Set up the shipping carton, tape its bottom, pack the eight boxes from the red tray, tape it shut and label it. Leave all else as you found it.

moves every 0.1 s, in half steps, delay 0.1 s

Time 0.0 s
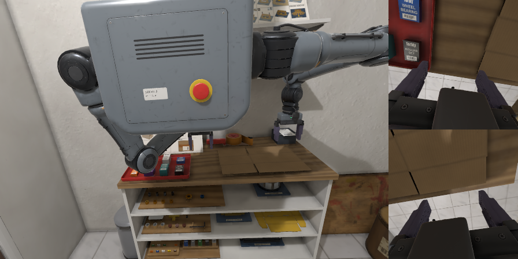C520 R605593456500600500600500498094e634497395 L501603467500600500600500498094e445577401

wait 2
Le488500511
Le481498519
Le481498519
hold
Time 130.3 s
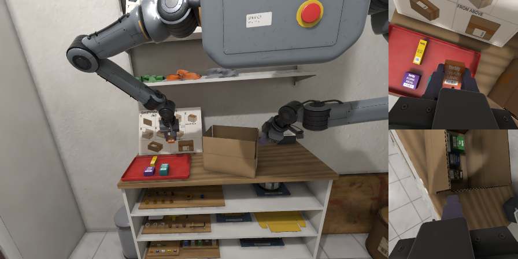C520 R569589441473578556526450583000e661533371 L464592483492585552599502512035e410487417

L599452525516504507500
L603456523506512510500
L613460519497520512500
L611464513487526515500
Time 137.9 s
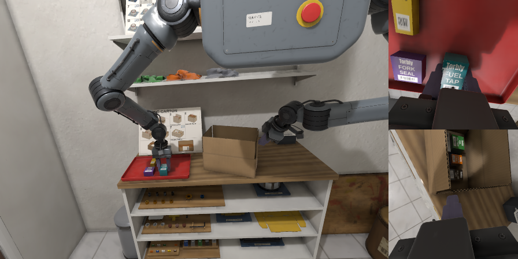C520 R569589441473578556526450583000e661533371 L451630464500600500600500498040e424518407

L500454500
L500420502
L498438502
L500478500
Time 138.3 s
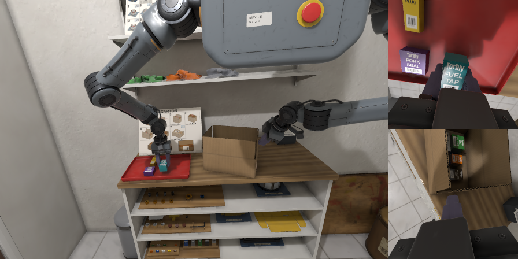C520 R569589441473578556526450583000e661533371 L451621464500600500600500498040e421513407

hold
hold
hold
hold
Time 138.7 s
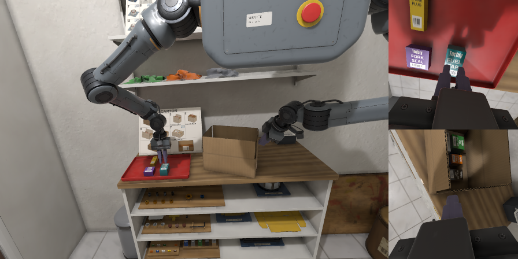C520 R569589441473578556526450583000e661533371 L451618464500600500600500498008e420511407

hold
L500500500500500500540
L500500500500500500540
L500500500500500500540
L500500500500500500540
L500500500500500500540
L500500500500500500540
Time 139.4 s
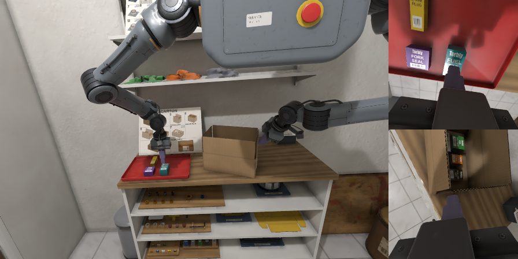C520 R569589441473578556526450583000e661533371 L451618464500600500600500498000e420511407

L500500500500500500540
L500500500500500500540
L500500500500500500530
hold
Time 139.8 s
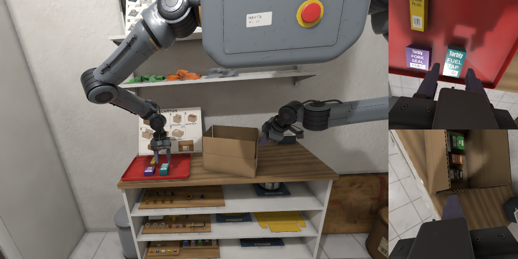C520 R569589441473578556526450583000e661533371 L451618464500600500600500498058e420511407

hold
hold
L500504500
L500524502500504500500
L502546504500506500500
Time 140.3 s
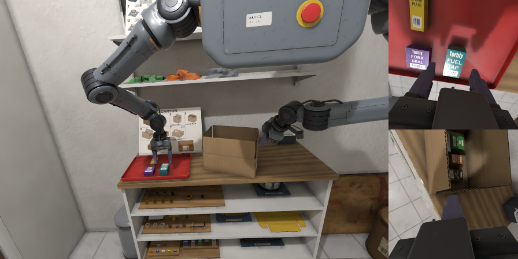C520 R569589441473578556526450583000e661533371 L451620464500600500600500496067e420512407

L502554504
L502548502
L500528500
hold
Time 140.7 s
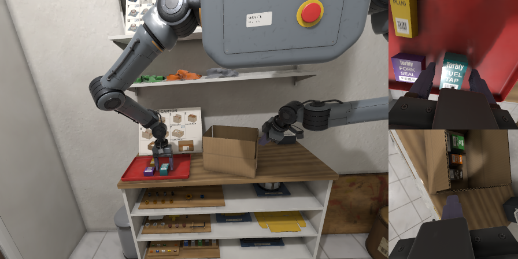C520 R569589441473578556526450583000e661533371 L451630464500600500600500495067e424518408

hold
L500500500500500500460
L500500500500500500460
L500500500500500500460
hold
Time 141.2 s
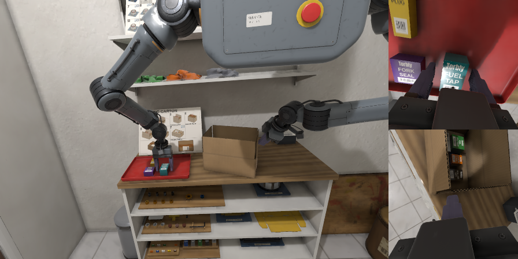C520 R569589441473578556526450583000e661533371 L451630464500600500600500495067e425518408

L500500500500500500460
L500500500500500500460
L502492500
L502454500
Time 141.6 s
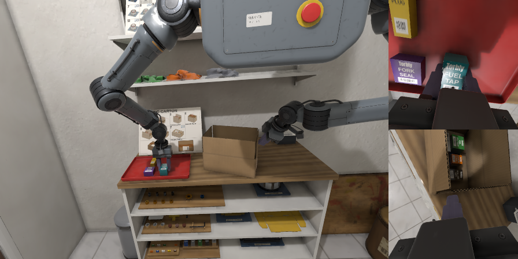C520 R569589441473578556526450583000e661533371 L451630464500600500600500495039e425518408

L498418500
L496438500
L500478500
hold
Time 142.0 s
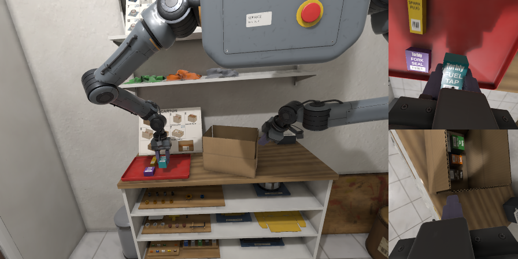C520 R568589441473578556526450583000e661533371 L451618464499600500600501495039e420512407

hold
L498500500
hold
L498500500
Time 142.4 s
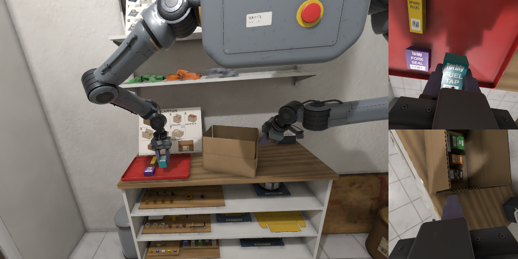C520 R569589441473578556526450583000e661533371 L451618464500600500600500495039e420512407

hold
hold
L500500498
hold
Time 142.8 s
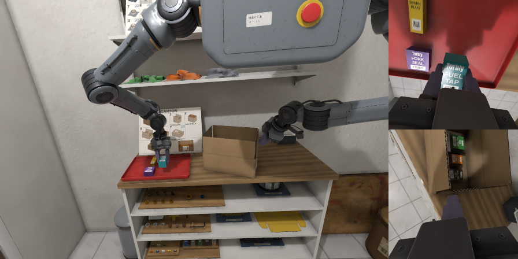C520 R569589441473578556526450583000e661533371 L451618464500600500600500495039e420511407

hold
L527470521518480493500
L554442539533460488500
L562434545537454488500
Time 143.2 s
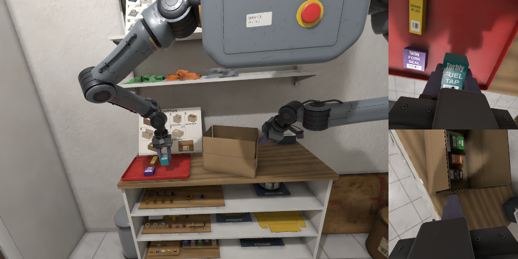C520 R569589441473578556526450583000e661533371 L455614467502600509600497505039e419510405

L564434547537454488500
L562432547539454488500
L560432545539454488500
L562430545537454488500
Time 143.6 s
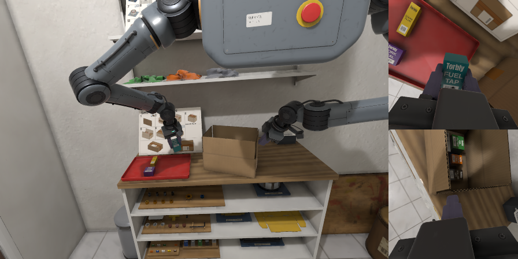C520 R569589441473578556526450583000e661533371 L469599477503593538591482537039e419510394

L564430545537454488500
L560440535529460489500e543544474
L551452524520470491500e534540502
L549458522516474493500e520532537
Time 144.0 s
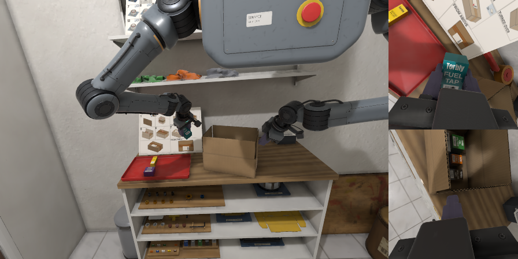C520 R569589441473578556526450583000e661533371 L482585485495581558573463558039e427519385

L545466518510478494500e515528555
L541474512504484494500e513524563
L539478510502486494500
L539478510500486494500
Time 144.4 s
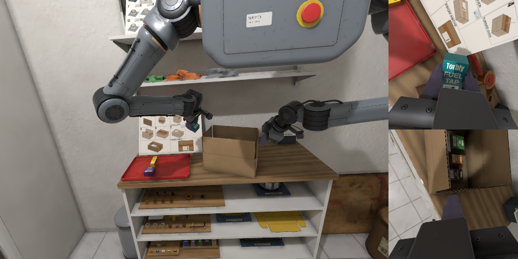C520 R569589441473578556526450583000e661533371 L492578488491578561562456565039e431525395

L536482508498488496500
L530488505496490496500e516494617
L530490503496492496500e513482613
L530492501494494496500e510464616
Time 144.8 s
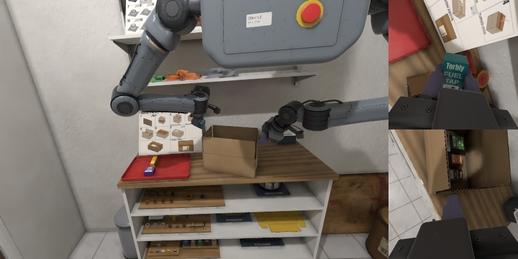C520 R569589441473578556526450583000e661533371 L500574489489580559555455571039e434526418

L524490505494494496500e507458600
L526490503494494496500e507470568
L532490500494494496500e512484541
L560490497486492491500e535516524
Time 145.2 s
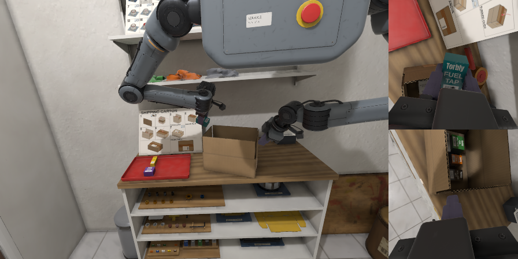C520 R569589441473578556526450583000e661533371 L506573489489583555551457575039e436519439

L588492492473490487500e565550511
L585516482467490488500e579574478
L561546473465492488500e579584440
L532580462463496490500e581590398
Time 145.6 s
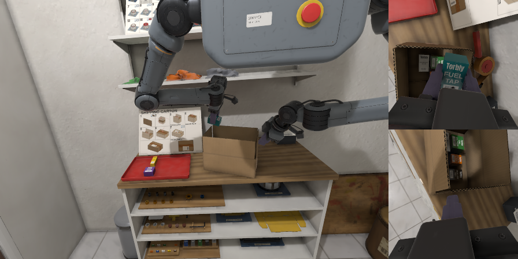C520 R569589441473578556526450583000e661533371 L523574487493593536542470586039e449528440

L514604457464498492500e590582376
L504618456466500492500e604566379
L500622458468500494500e621546392
L501614472478500497500e630528408
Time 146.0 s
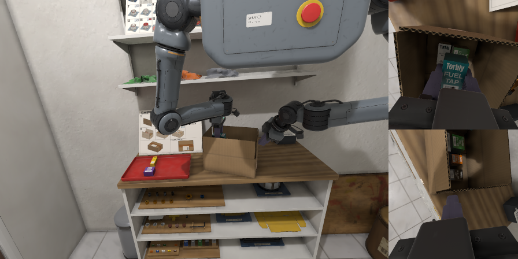C520 R569589441473578556526450583000e661533371 L526598477499600509539492592039e470546415

L499602486490500498500
L500576494496500500500
L500548500500500502515
L498520506
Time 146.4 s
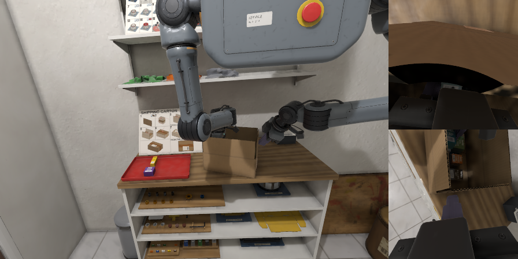C520 R569589441473578556526450583000e661533371 L526618473501600499539501592039e496549398

hold
hold
hold
L500500502
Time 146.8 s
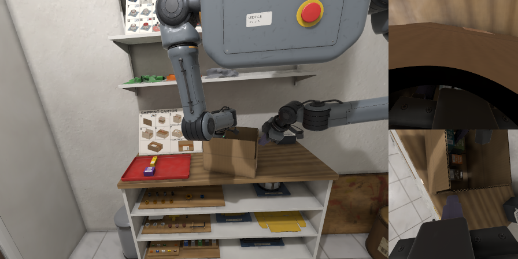C520 R569589441473578556526450583000e661533371 L525619474500600500539500592054e500549397

hold
L500500500
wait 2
L500446506504500500500
L501394512508500502500e361502565
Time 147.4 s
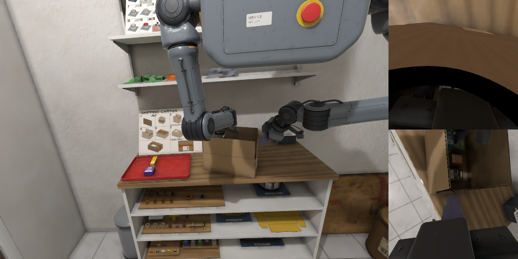C520 R569589441473578556526450583000e661533371 L526618474500600500539500592054e500549397

L493376528518500505500
L494376540530500507500
L494382548540502508500
L484394549545502510500
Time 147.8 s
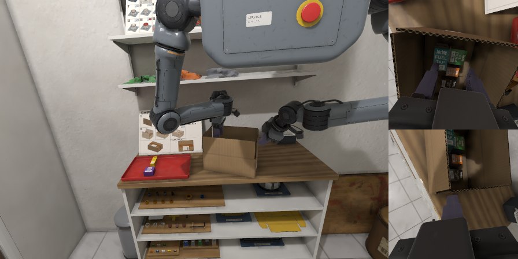C520 R569589441473578556526450583000e661533371 L525591481496598519540484590054e469545416

L456422540543504510500
L431456529537508512500
L415490514531512515500
L404512509527512513500
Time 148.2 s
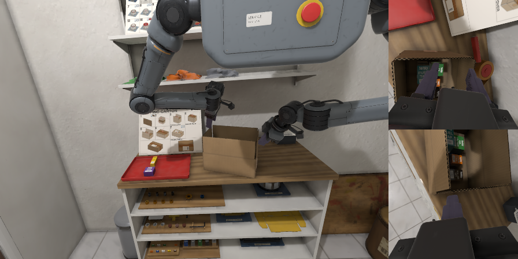C520 R569589441473578556526450583000e661533371 L514577489490587548546461580054e446529433

L414520502521512511500e441494387
L434520499512512509500e456494384
L446516505506512508500e471492399
L450516502504512506500e476486417
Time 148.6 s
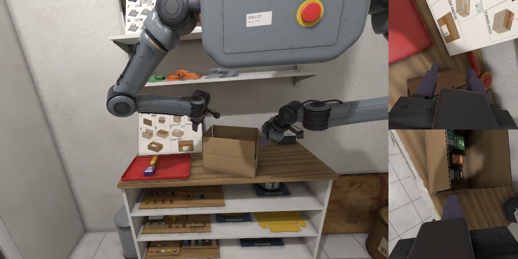C520 R569589441473578556526450583000e661533371 L497581490488579560556456570054e433526414

L450516500504512506500e473476437
L446520501500516506500e471468445
L440526501494520506500e472464451
L436530499490522506500e470462465
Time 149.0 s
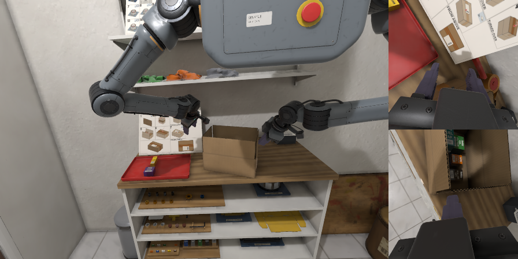C520 R569589441473578556526450583000e661533371 L486585490491578562566458562054e427521399

L432534499486528509500e462452498
L424540500478534509500e459446524
L416546498470538509497e466450538
L410552496464542510500e474460551
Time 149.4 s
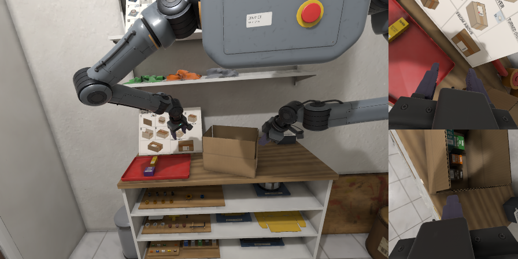C520 R569589441473578556526450583000e661533371 L469593491499585552581470550054e419511397

L404556495461546512500e485472565
L398554495457548514500
L398554495457548514500
L396554495457548512500
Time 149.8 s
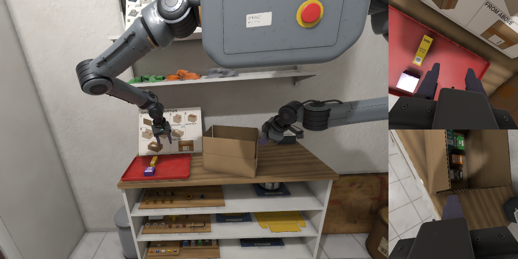C520 R569589441473578556526450583000e661533371 L448605490504597524597490524051e416504410

L402552495459546512500
L438530497474530507500
L482510499490512502500
L498504496
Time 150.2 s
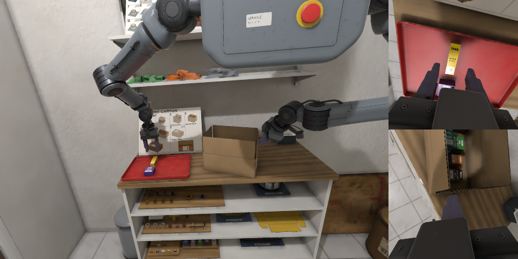C520 R569589441473578556526450583000e661533371 L431614489501600500600499499051e421509424

hold
hold
hold
L502500502
hold
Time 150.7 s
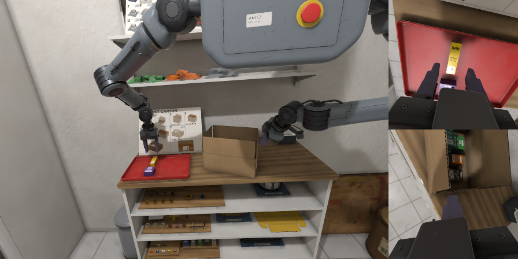C520 R569589441473578556526450583000e661533371 L431614489501600500600499498051e422509425

hold
hold
L500542500
L500584500
L504588498
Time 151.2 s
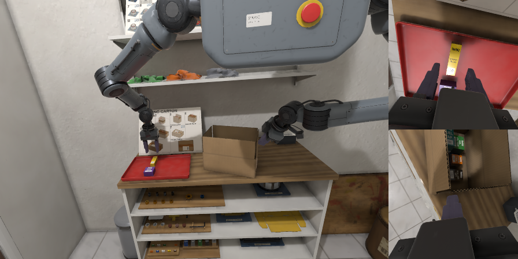C520 R568589441473578556526450583000e661533371 L431617489500600500600500498051e423511426

L500568500
L498538502
hold
hold
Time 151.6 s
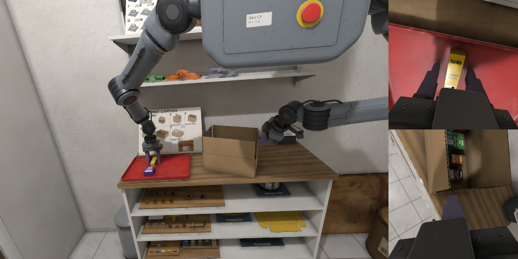C520 R569589441473578556526450583000e661533371 L431632489501600500600499498051e431519429

L498498500500500502460
L500500500500500502460
L500500500500500500460
hold
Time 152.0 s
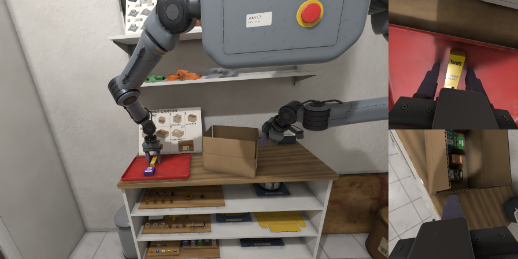C520 R569589441473578556526450583000e661533371 L431632489500600500600500498051e431519429

L500500500500500500460
L500500500500500500466
hold
hold
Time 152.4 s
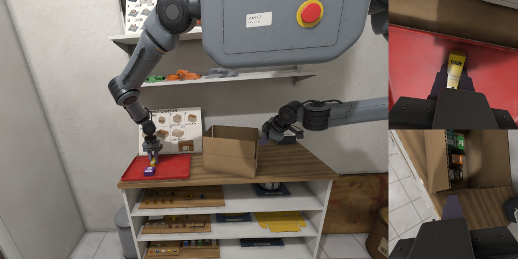C520 R569589441473578556526450583000e661533371 L431632489500600500600500498023e431519429

L500492500
L500454500
L500420500
L498438500
hold
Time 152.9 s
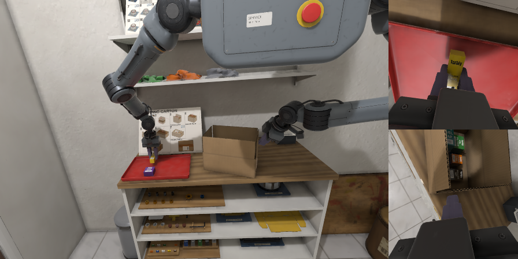C520 R569589441473578556526450583000e661533371 L431623489500600500600500498023e426514426

hold
L500500500
hold
hold
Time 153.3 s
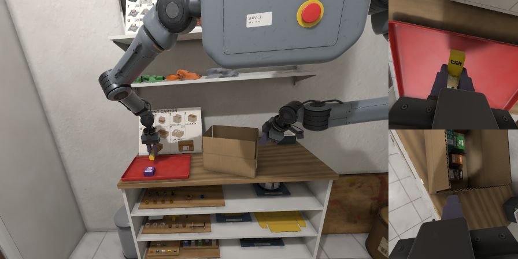C520 R569589441473578556526450583000e661533371 L431620489500600500600500498023e425513426

hold
L498500500
hold
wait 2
L534474502516498501500
